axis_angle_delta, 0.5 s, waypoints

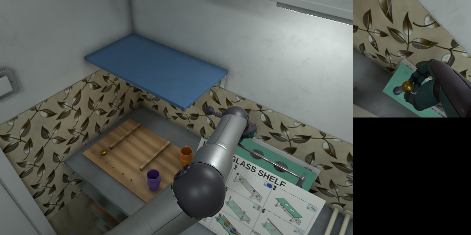R 717 -55 1076, 0 0 -100, 100 4 0, 13, tips 15 30 124, 19 66 126, 5 49 119, -10 43 56, -22 42 51. Base. Camera 24 -288 1834, 59 44 -68, 60 -80 0

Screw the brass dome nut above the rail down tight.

position: 0.1 0.5 0.0; rotation: 0.54 -0.25 0.80 0.4; gripper: 3.2; thumb: 0.0 -0.6 0.1; index: 0.5 0.2 0.0; middle: 0.1 2.5 0.8; ring: 0.0 -0.1 0.5; little: 0.1 -0.2 0.5
base: 0.0 0.0 0.0
